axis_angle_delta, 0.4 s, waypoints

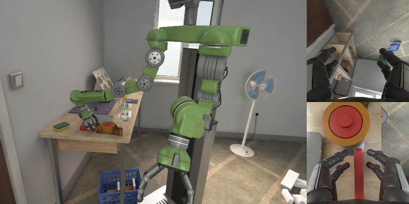R 366 -481 36, -35 27 -89, 61 79 0, 44, tips 19 -30 147, 18 30 147, -18 30 147, -18 -30 146. L 521 400 243, 45 21 -87, -68 71 -18, 104, tips 18 60 147, 18 -60 147, -18 -60 147, -18 60 146. Base. Camera 797 662 657, -61 -72 -33, -78 62 6

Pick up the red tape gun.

right position: 0.0 0.1 -0.6; rotation: -0.06 -0.70 0.71 0.7; gripper: 4.4; thumb: 0.0 0.0 0.0; index: 0.0 0.0 0.0; middle: 0.0 0.0 0.0; ring: 0.0 0.0 0.0
left position: 0.0 0.0 0.0; gripper: 10.5; thumb: 0.0 0.0 0.0; index: 0.0 0.0 0.0; middle: 0.0 0.0 0.0; ring: 0.0 0.0 0.1
